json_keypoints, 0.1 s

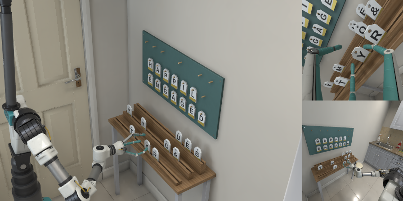R 694 -177 101, 99 4 -12, -12 0 -99, 81, tips 0 -47 199, 41 24 200, -41 24 199. Base. Camera -220 -1792 1536, 44 73 -52, 86 -51 1
{"arm": {"points": [574.8, -181.3, 115.6, 700.0, -176.5, 151.4, 687.6, -176.9, 50.7], "thumb": [0.0, -47.2, 199.3], "index": [41.0, 23.8, 199.8], "middle": [-40.5, 23.5, 199.0]}, "base": [0.0, 0.0, 0.000]}

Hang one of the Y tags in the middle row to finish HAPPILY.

{"arm": {"points": [583.3, -181.0, 114.2, 708.5, -176.2, 150.1, 696.1, -176.6, 49.1], "thumb": [0.0, -46.5, 199.4], "index": [41.0, 23.7, 199.9], "middle": [-40.8, 23.6, 199.0]}, "base": [-0.1, 0.1, 0.000]}
